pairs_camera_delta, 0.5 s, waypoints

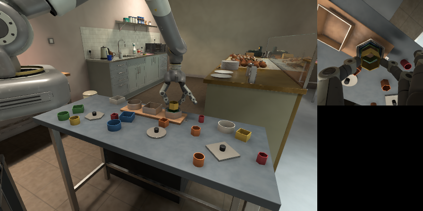R 83 -25 899, -1 93 38, 100 -1 6, 45, tips 0 -35 176, 30 111 168, 0 34 178, -30 113 166. Base. Camera 1271, 0 -93 -38

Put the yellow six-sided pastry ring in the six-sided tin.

position x=-2 y=+11 z=+5 rotation rx=-0.2 ry=-0.7 rz=-1.2 grip=-14 thumb thumb_x=+0 thumb_y=+3 thumb_z=-1 index index_x=+0 index_y=+1 index_z=-1 middle middle_x=+0 middle_y=-5 middle_z=-1 ring ring_x=+0 ring_y=+0 ring_z=+0 | base forward=+0 left=+0 turn_left=+0.0
